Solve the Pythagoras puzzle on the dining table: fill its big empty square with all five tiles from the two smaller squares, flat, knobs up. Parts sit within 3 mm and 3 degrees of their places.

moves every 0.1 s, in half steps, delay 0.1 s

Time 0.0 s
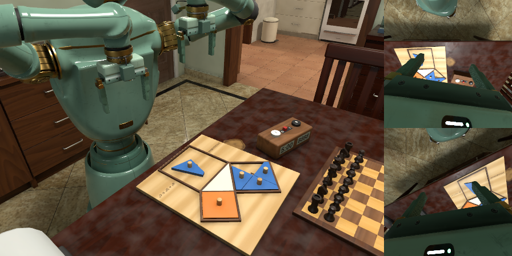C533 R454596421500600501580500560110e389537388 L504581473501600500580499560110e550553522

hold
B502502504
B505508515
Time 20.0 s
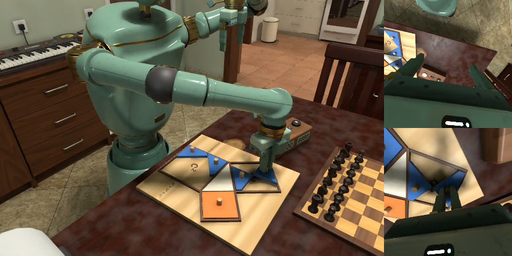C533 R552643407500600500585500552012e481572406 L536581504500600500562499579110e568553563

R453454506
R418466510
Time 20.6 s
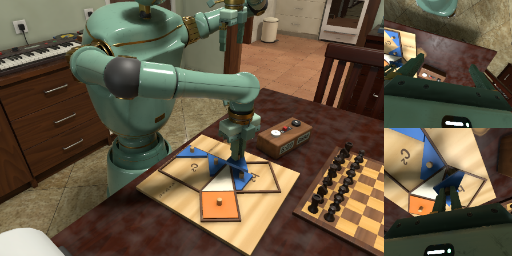C533 R526635410501600500585499552012e459561388 L536581504500600500562500579110e568553563

R387500515500502502500
R387500515
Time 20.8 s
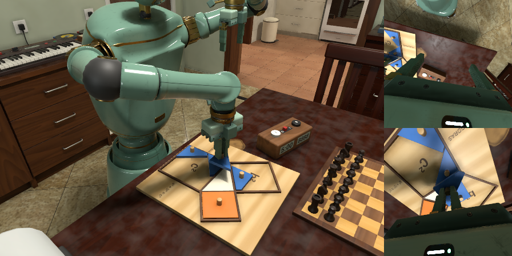C533 R511635412501600499586499551012e450560383 L536581504500600500562500579110e568553563

R387500515
R389504515
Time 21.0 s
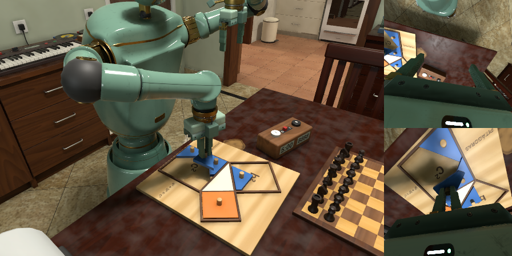C533 R501635413501600499586499551012e440560380 L536581504500600500562500579110e568553563

R400514514
R416524512
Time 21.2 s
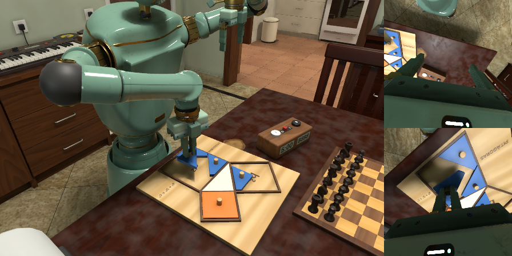C533 R490636415501600500586499551012e432561378 L535581504500600500562499579110e568553563

R449530506
R479528504
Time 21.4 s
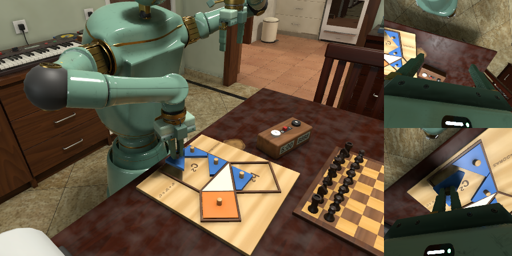C533 R484640416501600500586500551012e427563377 L535581504500600500562499579110e568553563

R494516501
hold
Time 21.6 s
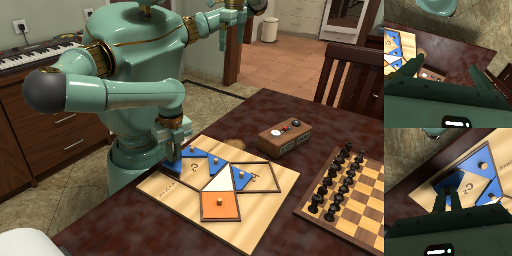C533 R484642416500600500586500551012e427564377 L536581504500600500562499579110e568553563

hold
R500500502
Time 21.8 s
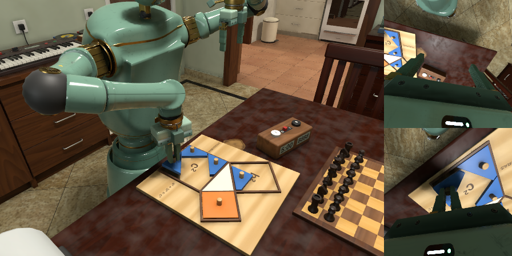C533 R484642416500600500586500551012e427564377 L536581504501600500562499579110e568553563

hold
R500506500
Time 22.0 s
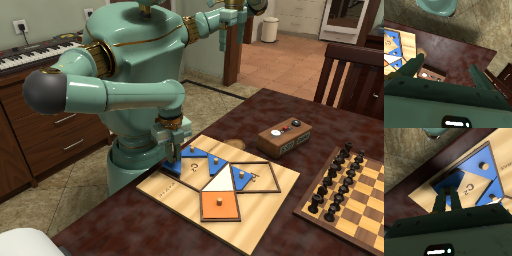C533 R484642416500600500586500551012e427564377 L536581504501600500562499579110e568553563

R498510498
R498514498
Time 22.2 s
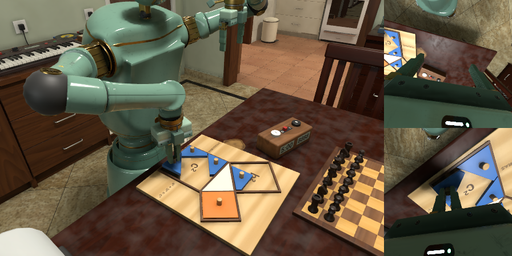C533 R484643416500600500586500551012e428565377 L536581504501600500562499579110e568553563

R500514500
R496512502
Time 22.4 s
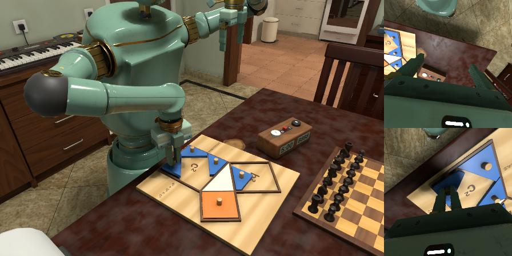C533 R484645416500600500586500551012e428565377 L536581504501600500562499579110e568553563

R490508503
R488506503
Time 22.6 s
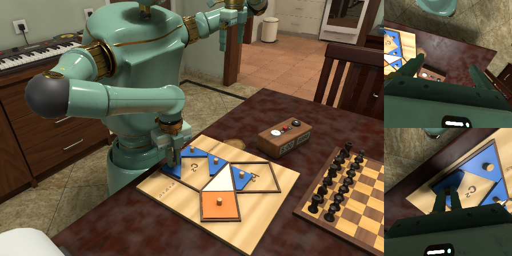C533 R483646416500600500586500551012e427566376 L536581504501600500562499579110e568553563

R492504501
hold
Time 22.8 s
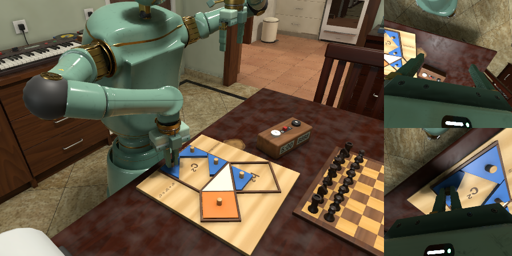C533 R482647416500600500586500551012e427566376 L536581504501600500562499579110e568553563

R496500502
hold
hold
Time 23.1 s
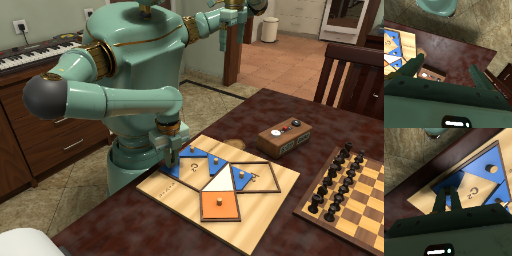C533 R482647416500600500586500551012e427566376 L536581504501600500562499579110e568553563

R496500502502500500517
hold
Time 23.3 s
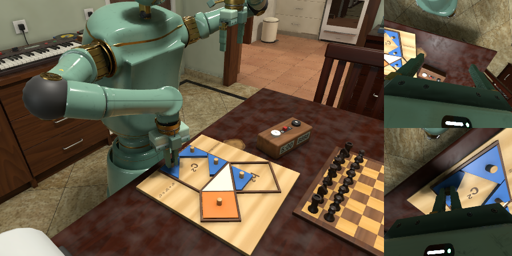C533 R482647416501600500586499551012e426567376 L536581504500600500562499579110e568553563

hold
hold
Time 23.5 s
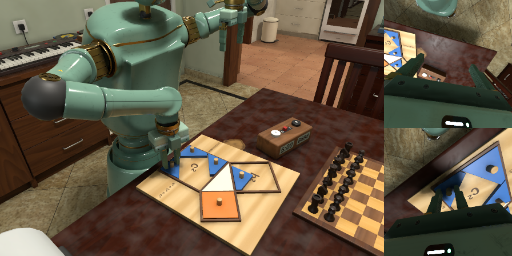C533 R481647416500600501586499551029e426567376 L535581504501600500562499579110e568553563

R500492500500500502516
R500480500
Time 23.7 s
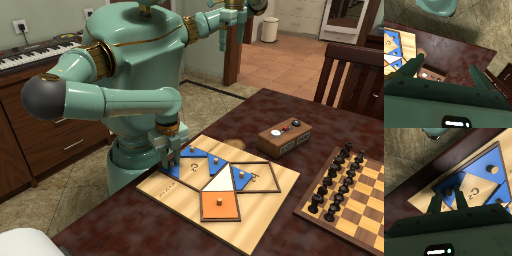C533 R481646416500600501586500551045e426566376 L536581504501600500562499579110e568553563

R512468497500498500500
R535458492500494500500
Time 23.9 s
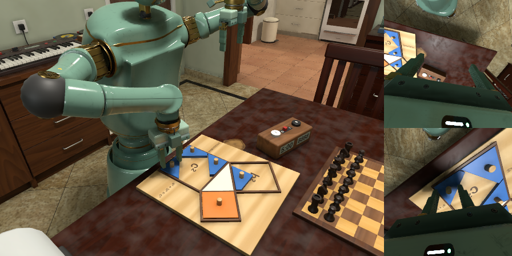C533 R482643416500600501586500552045e426565376 L535581504501600500562499579110e568553563

R564462484500490500500
R587480478500486500500
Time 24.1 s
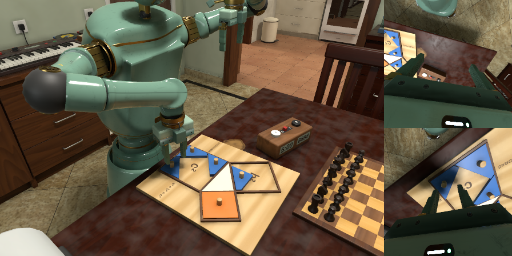C533 R489639414500600500584500555045e431562377 L535581504501600500562499579110e568553563

R602494474500482500500
R604500474500480500500
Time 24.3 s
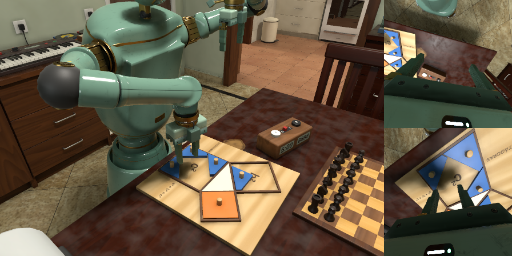C533 R500638411499600501580500560045e439561379 L536581504501600500562499579110e568553563

R606500475498478498500
R604500474498476498500
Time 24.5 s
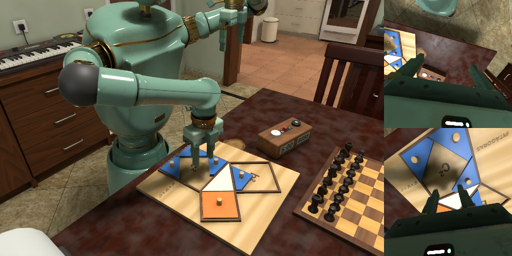C533 R512638408499600500575500566045e448562382 L536581504501600500562499579110e568553563

R600502474500478498500
R591506477500482498500
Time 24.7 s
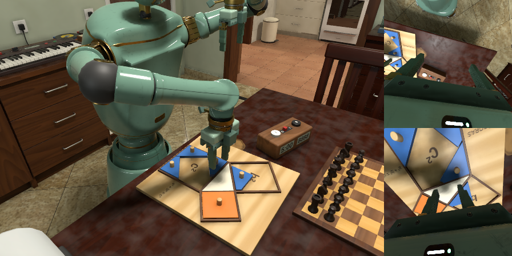C533 R523638405499600501569500572045e456563386 L536581504501600500562499579110e568553563

R573510483498486498500
R548510488498490498500
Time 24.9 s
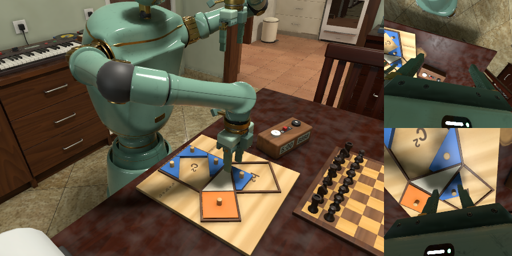C533 R531639403499600501565500576045e463564389 L536581504501600500562499579110e568553563

R523508493
R508504497498498498500
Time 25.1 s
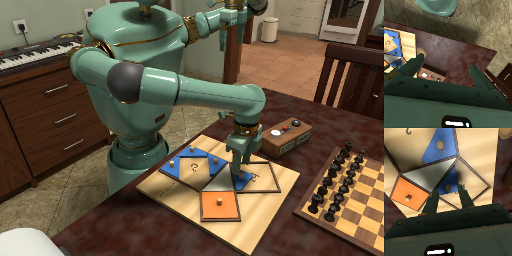C533 R534640402499600501563500578045e465566391 L536581504501600500562499579110e568553563

hold
hold
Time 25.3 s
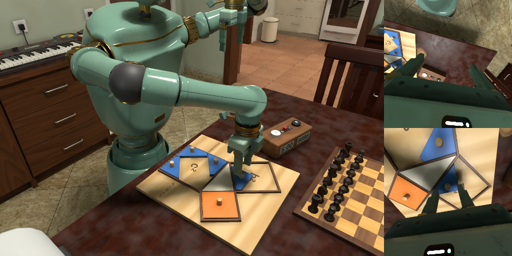C533 R534641402500600500563500578045e465566391 L536581504501600500562499579110e568553563

hold
R498512500500500500488
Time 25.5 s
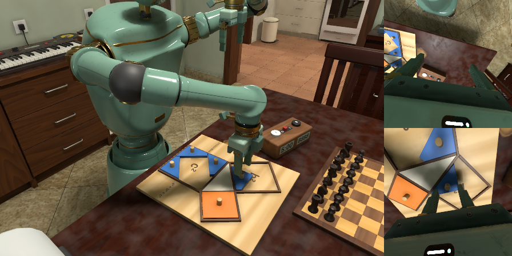C533 R534641402500600500563500578045e465566391 L536581504501600500562499579110e568553563

R496524500
R498528500
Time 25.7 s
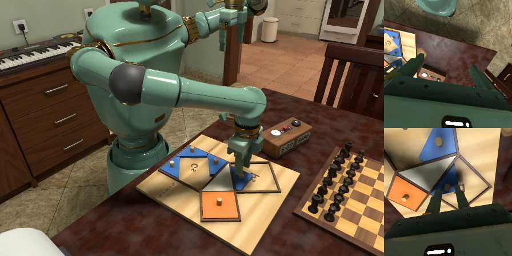C533 R534643402500600500563500578033e466567391 L536581504501600500562499579110e568553563

R498526500
R498514502
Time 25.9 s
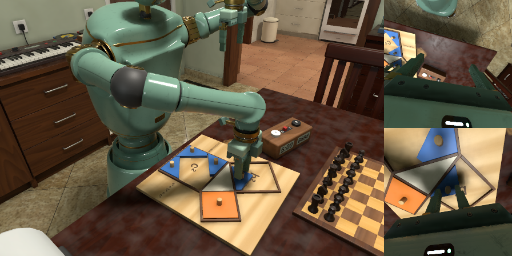C533 R534646402500600500563500578033e466569391 L536581504501600500562499579110e568553563

R498504502500500500467
hold
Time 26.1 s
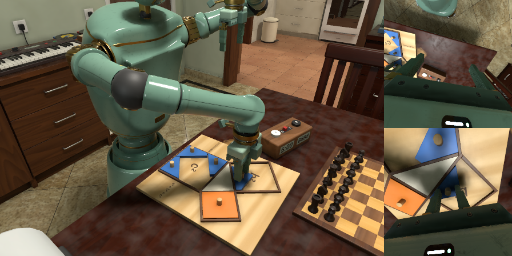C533 R534647402500600500563500578012e466569391 L536581504501600500562499579110e568553563

hold
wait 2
R500490500
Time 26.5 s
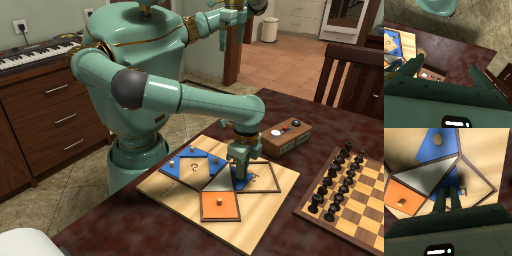C533 R534647402500600500563500578012e466569391 L536581504501600500562499579110e568553563

R498480500
R496464502
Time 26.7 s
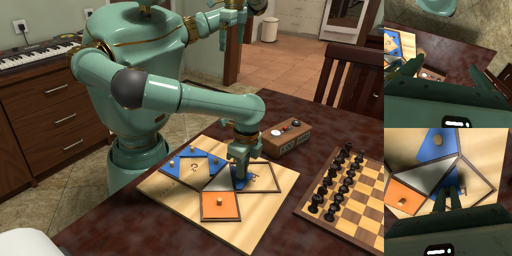C533 R534645402500600500563500578012e466568391 L536581504501600500562499579110e568553563

R490454501500504500500
R480458500500518500500
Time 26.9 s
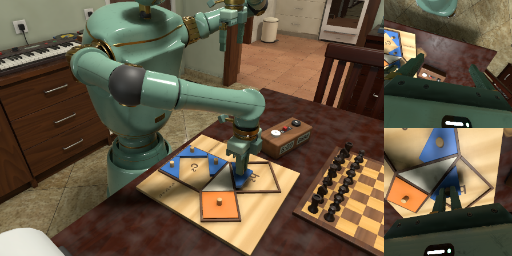C533 R532639402500600500565500576012e464565390 L536581504501600500562499579110e568553563

R468470498500534500500
R458482497500546500500
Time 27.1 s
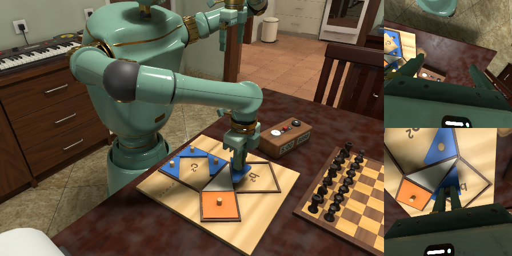C533 R530637402500600500573500569012e461563388 L536581504500600500562499579110e568553563

R454488498500556500500
R452494498500564500500
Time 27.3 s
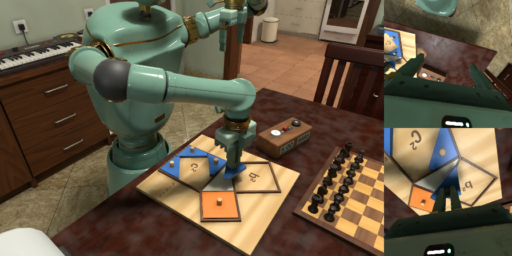C533 R525636401500600500585500552012e456562386 L536581504500600500562499579110e568553563

R450496498500568500500
R450498498502570500500
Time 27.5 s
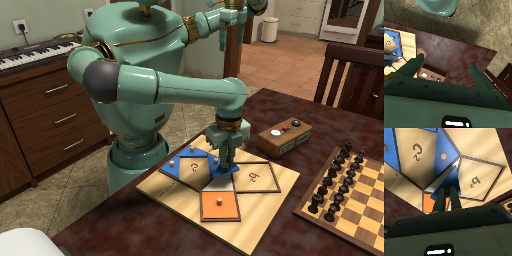C533 R518635401501600499598500522012e451562384 L536581504500600500562499579110e568553563

R450498496502572500500
R450500496500572502500
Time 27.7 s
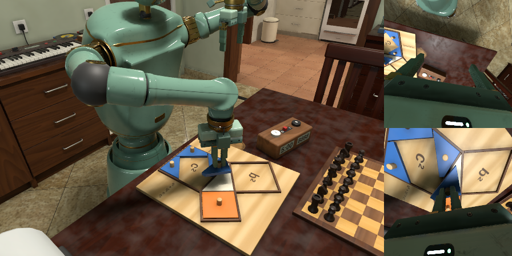C533 R514635401501600500600499502012e446562381 L536581504500600500562499579110e568553563

R452502498500570502500
R454506498500566500500
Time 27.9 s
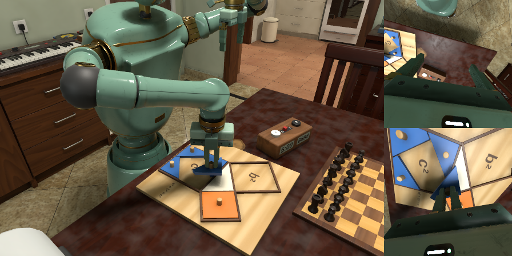C533 R509636401500600500597500475012e442563380 L536581504500600500562499579110e568553563

R458508497500560500500
R464512498502552500500
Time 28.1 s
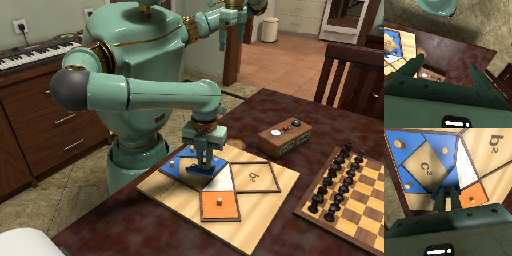C533 R504637400500600499589500454012e438564378 L536581504500600500562499579110e568553563

R474518501500542500500
R484524500500524500500
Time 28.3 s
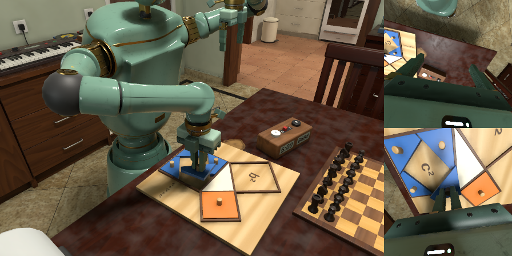C533 R501639400500600500580500440012e435566377 L536581504500600500562499579110e568553563

R492524501500508500500
R496514500
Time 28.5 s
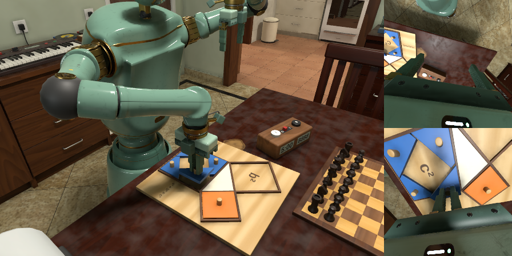C533 R500641400500600500578500437012e434568377 L536581504501600500562499579110e568553563

R498504500
hold
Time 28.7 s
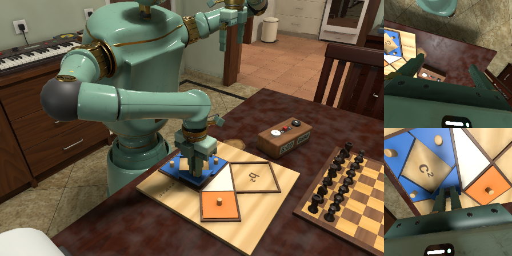C533 R500642400500600500578500437012e434568377 L536581504501600500562499579110e568553563

hold
R502504500
R502510498
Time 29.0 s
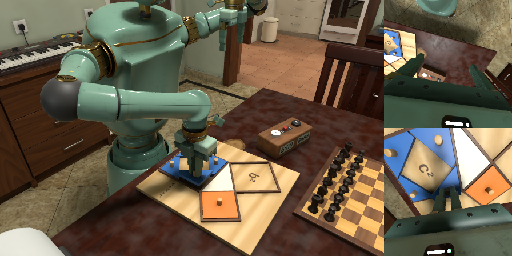C533 R500643400500600500578500437012e435568377 L536581504501600500562499579110e568553563

R502510498
hold
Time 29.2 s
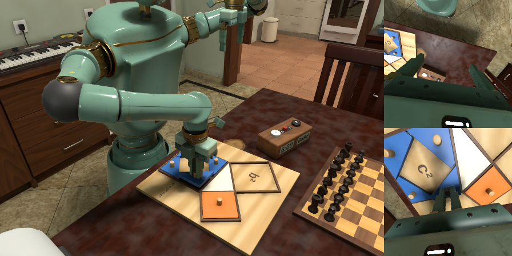C533 R501644400500600500578500437012e435569377 L536581504501600500562499579110e568553563

R500502500
R498504502
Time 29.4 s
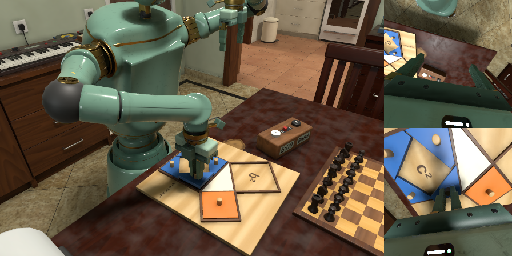C533 R501644400500600500578500437012e435569377 L536581504501600500562499579110e568553563

hold
R500502504
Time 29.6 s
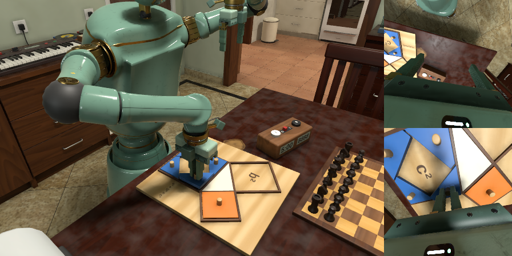C533 R500645400500600500578500437012e435569377 L536581504501600500562499579110e568553563

R500502504
R500502502
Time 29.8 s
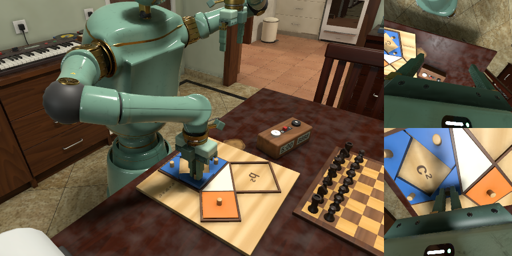C533 R501645400500600500578500437012e435570377 L536581504501600500562499579110e568553563

R498504500
R498506498
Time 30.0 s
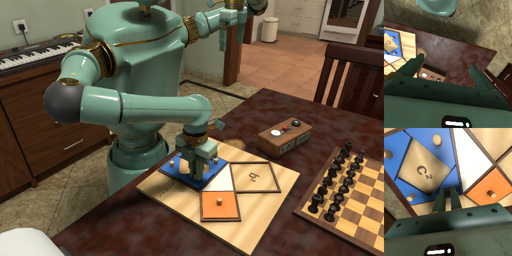C533 R500646400500600500578500437012e435570377 L536581504501600500562499579110e568553563

R500506496
R500504496
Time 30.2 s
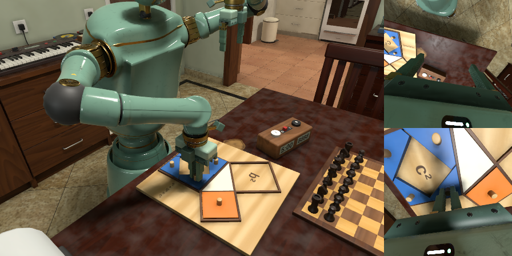C533 R501646400500600500578500437012e435570377 L536581504501600500562499579110e568553563

R500502498500500500500
hold
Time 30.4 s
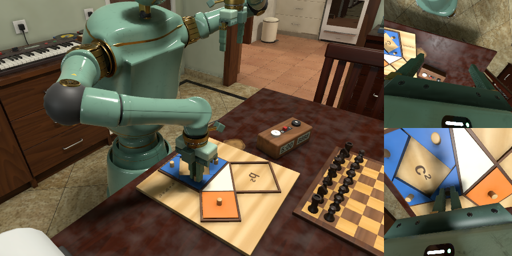C533 R501647400499600500578501437012e435571377 L536581504501600500562499579110e568553563

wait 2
R500500498500500500517
hold
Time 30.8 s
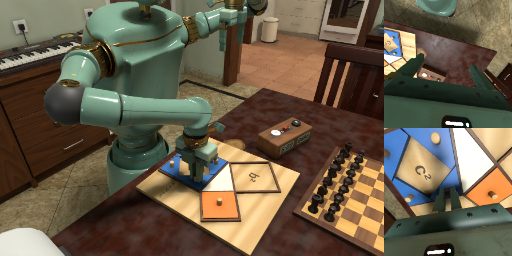C533 R501647400499600501578501437012e435571377 L536581504501600500562499579110e568553563

hold
hold
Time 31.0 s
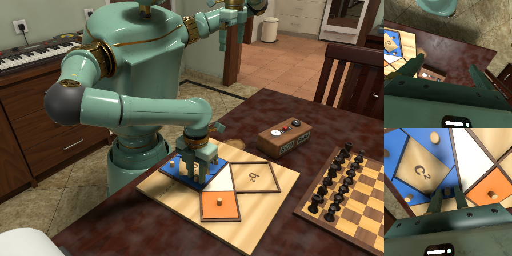C533 R501647399499600501578501437029e435571377 L536581504501600500562499579110e568553563

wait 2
R498494500498500500516
R498484500
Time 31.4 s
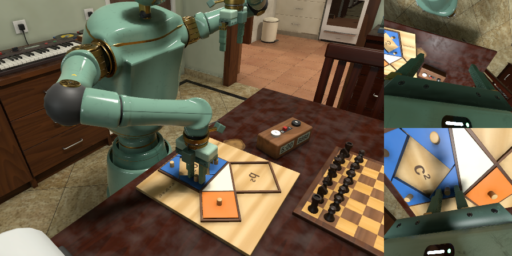C533 R501647399499600500578501437029e435570377 L536581504501600500562499579110e568553563

R502472496500496500500
R508460487500492500500
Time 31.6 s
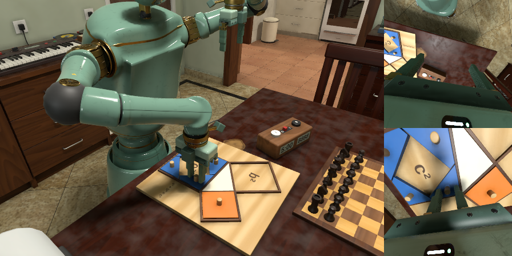C533 R501644399500600500578500438029e435569377 L536581504501600500562499579110e568553563

R520462470500480500500
R532476452500462500500
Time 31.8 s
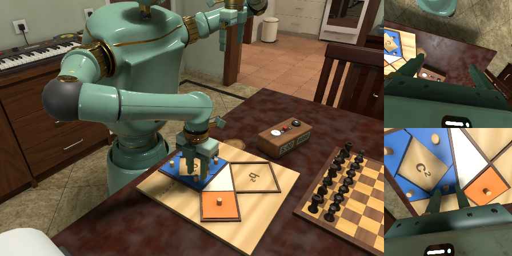C533 R502640397500600500581500441045e435567378 L536581504501600500562499579110e568553563

R539492440500450500500
R540498436500442500500
